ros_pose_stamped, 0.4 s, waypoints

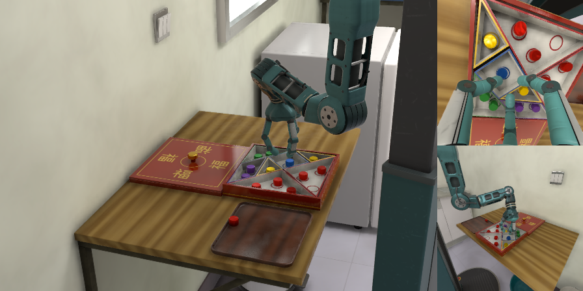R 314 -119 68, -12 9 -99, 0 100 9, 33, tips 0 -24 152, 21 12 152, -23 13 153. Base. Camera -494 1176 820, 57 -70 -43, -79 -61 -4
pose: {position: {x: 0.3136, y: -0.1193, z: 0.0679}, orientation: {x: 0.004, y: -0.997, z: -0.043, w: 0.062}}
gripper: {position: 0.0333}
thumb: {thumb_x: 0.0000, thumb_y: -0.0244, thumb_z: 0.1518}
index: {index_x: 0.0210, index_y: 0.0122, index_z: 0.1523}
middle: {middle_x: -0.0226, middle_y: 0.0131, middle_z: 0.1525}
base: {forward: 0.0000, left: 0.0000, turn_left: 0.000}

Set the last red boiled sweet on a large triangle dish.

pose: {position: {x: 0.3208, y: -0.0447, z: 0.0741}, orientation: {x: -0.318, y: -0.936, z: -0.094, w: -0.115}}
gripper: {position: 0.0342}
thumb: {thumb_x: 0.0000, thumb_y: -0.0248, thumb_z: 0.1523}
index: {index_x: 0.0216, index_y: 0.0127, index_z: 0.1526}
middle: {middle_x: -0.0222, middle_y: 0.0129, middle_z: 0.1520}
